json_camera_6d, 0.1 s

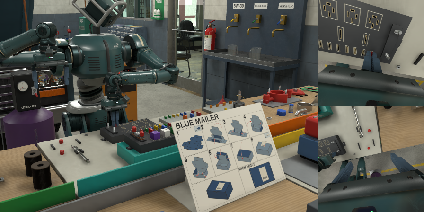R -430 -90 1352, 0 96 28, -84 16 -52, 110. L -203 81 1563, 1 96 29, -84 16 -52, 4. Base. Camera 1431, 0 -96 -29
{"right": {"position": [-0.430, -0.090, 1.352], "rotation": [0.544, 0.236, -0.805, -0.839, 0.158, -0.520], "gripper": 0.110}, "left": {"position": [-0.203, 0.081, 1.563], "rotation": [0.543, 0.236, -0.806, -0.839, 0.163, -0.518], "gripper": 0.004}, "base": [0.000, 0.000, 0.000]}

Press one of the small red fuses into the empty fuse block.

{"right": {"position": [-0.430, -0.090, 1.352], "rotation": [0.544, 0.237, -0.805, -0.839, 0.158, -0.520], "gripper": 0.110}, "left": {"position": [-0.203, 0.081, 1.563], "rotation": [0.543, 0.237, -0.805, -0.839, 0.164, -0.518], "gripper": 0.019}, "base": [0.000, 0.000, 0.000]}
